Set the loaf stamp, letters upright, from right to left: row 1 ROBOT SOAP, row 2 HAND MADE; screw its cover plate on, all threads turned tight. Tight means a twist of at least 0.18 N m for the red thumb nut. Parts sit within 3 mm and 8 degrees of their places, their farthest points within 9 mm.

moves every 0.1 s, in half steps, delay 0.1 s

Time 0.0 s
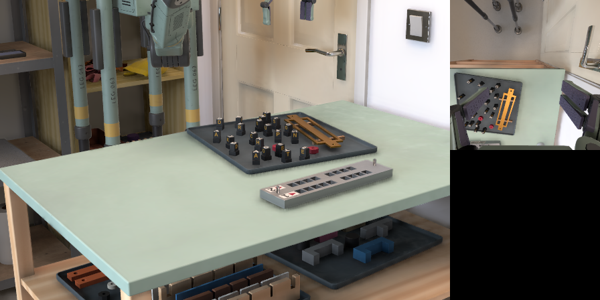C518 R541573746500600500584500555120e470541697

hold
B502498499
B507493496
B514486493
B521478489
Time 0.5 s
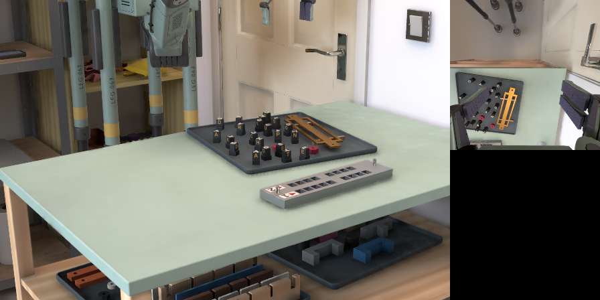C518 R540573743500600500584500554120e470541696

B527472486
B532466482
B536462480
B538460480
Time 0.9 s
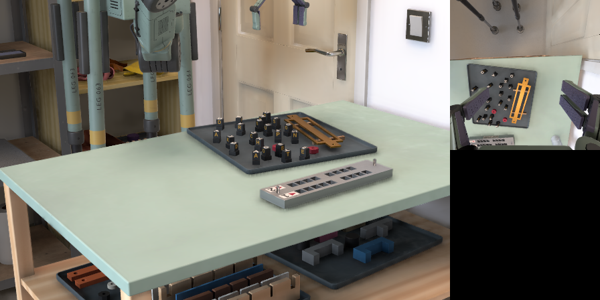C518 R531573718500600500587500550120e458541674

B540458479
B540457478
B539459479
B536462481
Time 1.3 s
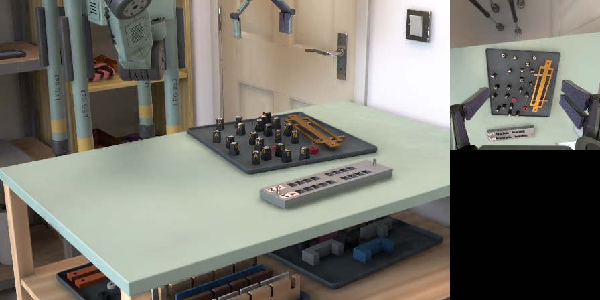C518 R520573691500600500589500545120e447541655

B532466483
B528471485
B522477488
B516483491
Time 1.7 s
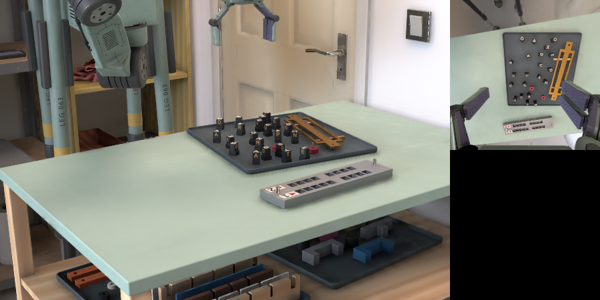C518 R510573669500600500591500541120e433541634

B509490495
hold
hold
hold
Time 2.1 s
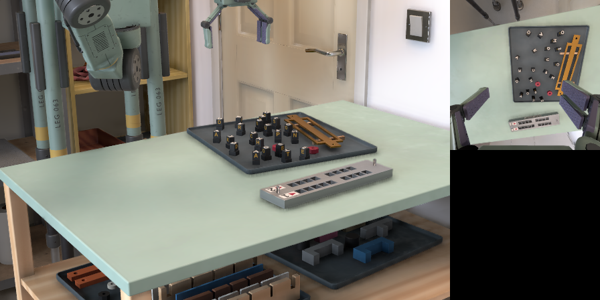C518 R507573663500600500592500539120e429541628

hold
hold
R501500502500510500460e507506496
R501500506500524500460e515516489
R501500515500546500460e519516488
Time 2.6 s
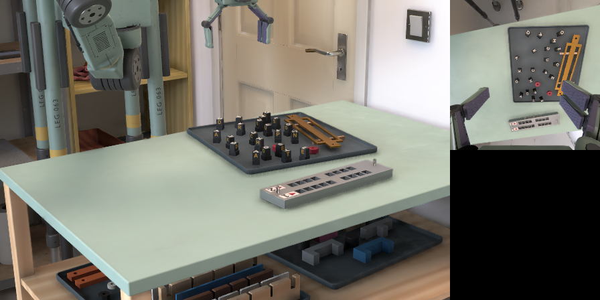C518 R507573664500600500593500537120e429542628

R501500521500566500460e518508494
R503500523500584500460e516500500
R504502528500596500460e518500500
R503508530500600500460e519504496
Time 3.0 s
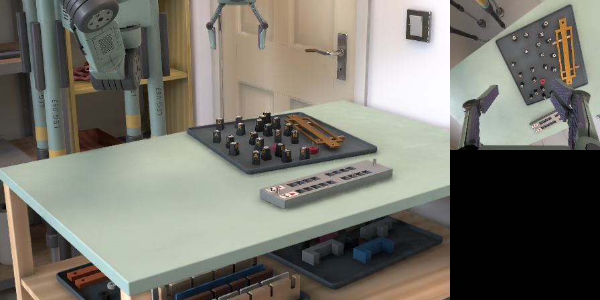C518 R507573667500600500600500493091e433543626

R503518530500602500460e520510494
R503540530502602500467e517520488
R503564530502604500500e511520488
R504584528500604500500e510526484
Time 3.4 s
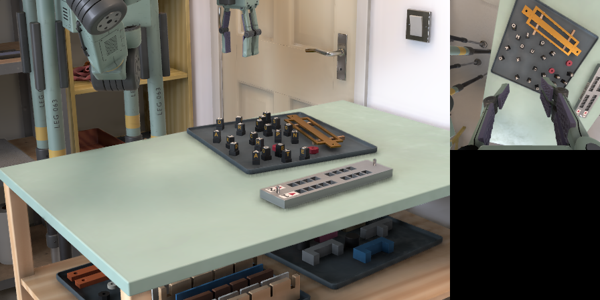C518 R508577674500600500570500429054e437545625

R502594527500602500500e517536481
R502600527500598500500e524548477
R502600527500598500500e528548478
R503582523500584498500e525542483
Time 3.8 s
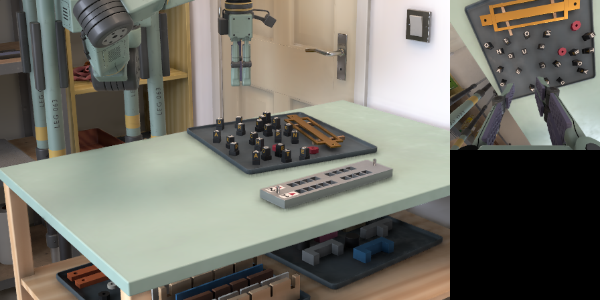C518 R508597679499600500504500400039e441552622

R501566521500568498500e521532489
R501546513500546500500e512516494
R502528509500528500500
R501512504500514500500
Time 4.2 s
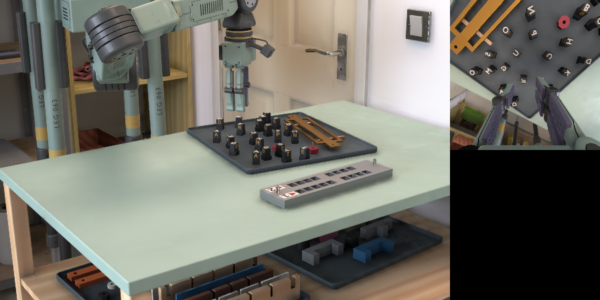C518 R508611684500600500456500410039e445559620

hold
hold
R500514500500500498483
R500530500
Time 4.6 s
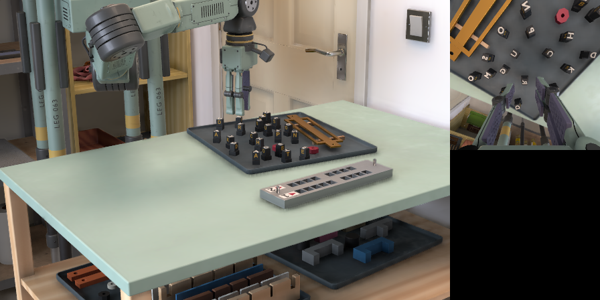C518 R508613684500600500450500413039e446558620

R500536500
R500534500
R500528500
R500520500500500500486
